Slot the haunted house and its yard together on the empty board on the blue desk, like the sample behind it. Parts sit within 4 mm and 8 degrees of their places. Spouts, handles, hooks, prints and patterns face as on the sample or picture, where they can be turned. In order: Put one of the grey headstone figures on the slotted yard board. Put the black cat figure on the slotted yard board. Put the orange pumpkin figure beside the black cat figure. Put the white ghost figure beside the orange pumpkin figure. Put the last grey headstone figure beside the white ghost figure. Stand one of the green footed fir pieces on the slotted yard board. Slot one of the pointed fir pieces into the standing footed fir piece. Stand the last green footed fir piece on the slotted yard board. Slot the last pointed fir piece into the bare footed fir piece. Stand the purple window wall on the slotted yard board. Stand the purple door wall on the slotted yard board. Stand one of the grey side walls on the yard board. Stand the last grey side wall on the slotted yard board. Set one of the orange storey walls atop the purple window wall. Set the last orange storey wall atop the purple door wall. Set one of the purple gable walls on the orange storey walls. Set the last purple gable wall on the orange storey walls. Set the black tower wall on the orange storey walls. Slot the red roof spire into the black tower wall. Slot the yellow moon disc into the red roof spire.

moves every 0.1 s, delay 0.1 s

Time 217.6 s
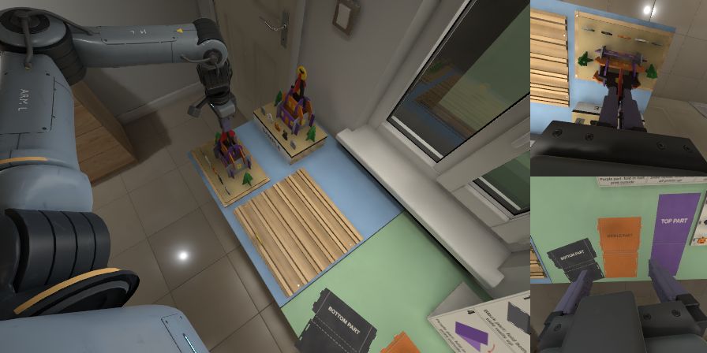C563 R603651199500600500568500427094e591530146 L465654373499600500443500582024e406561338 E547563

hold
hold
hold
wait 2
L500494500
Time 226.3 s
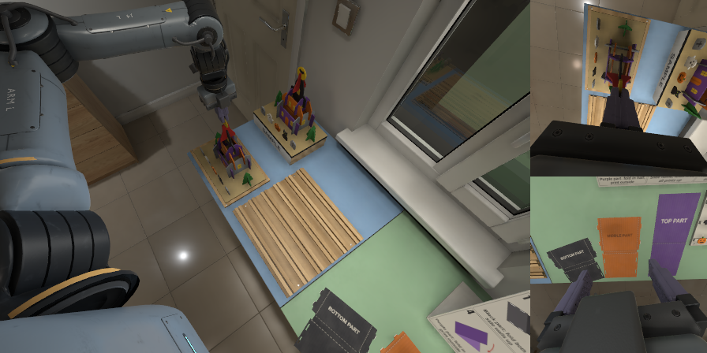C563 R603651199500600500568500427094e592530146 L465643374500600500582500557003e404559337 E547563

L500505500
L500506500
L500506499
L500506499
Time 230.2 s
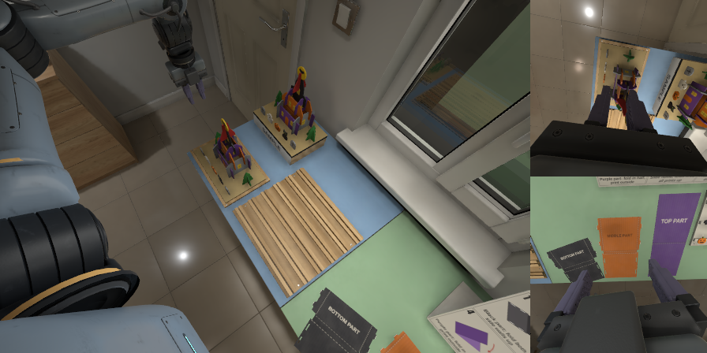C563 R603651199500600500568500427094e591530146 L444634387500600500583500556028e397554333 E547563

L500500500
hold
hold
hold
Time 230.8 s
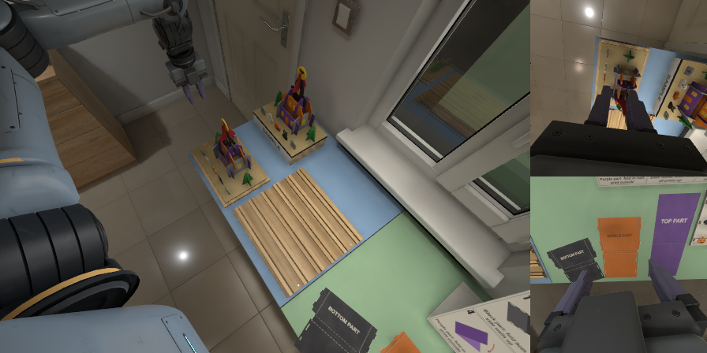C563 R603651199500600500568500427094e592530146 L444634387500600500583500556028e397554333 E547563

done
